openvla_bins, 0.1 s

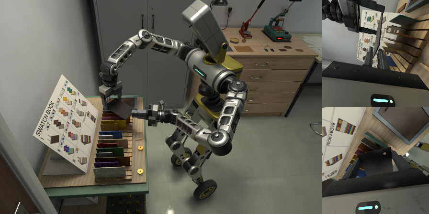R -254 -23 1170, -5 76 65, 61 -49 62, 89. L -135 35 1122, -100 -9 3, -5 76 65, 14. Base. Camera 915, 5 -76 -65

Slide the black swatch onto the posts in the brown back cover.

127 123 136 129 119 121 174 134 132 125 137 127 124 32 128 128 128
